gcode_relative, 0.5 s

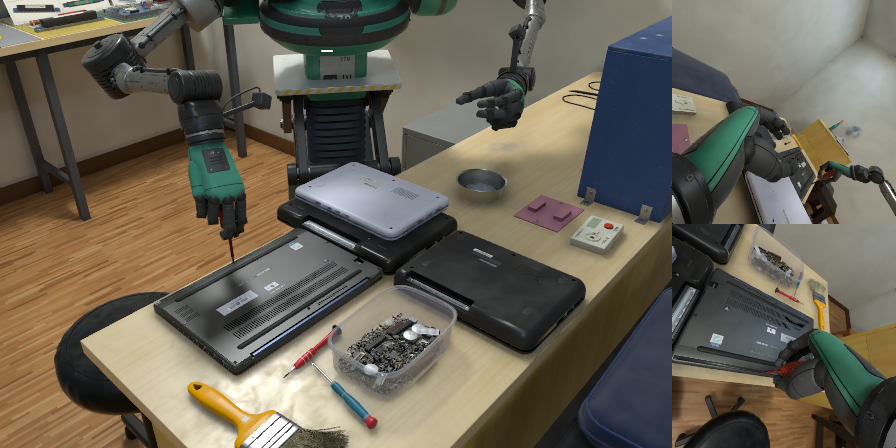R 531 -232 88, -13 -11 -99, 93 34 -16, 9, tips 15 33 124, 23 58 125, 5 56 125, -10 43 56, -22 42 51. L 363 211 207, 37 -93 -2, -93 -36 -3, 42, tips 15 -18 124, 23 -75 126, 6 -75 125, -10 -40 66, -21 -39 60. Base. Camera 1373 -137 584, -85 8 -51, 11 99 -2

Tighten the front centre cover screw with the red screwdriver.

T1 G91 G1 X-0.3 Y-0.3 Z0.4 A0.0 B0.2 C-14.5 S0.6
T2 G91 G1 X0.0 Y0.0 Z0.0 A0.0 B0.0 C0.0 S42.0
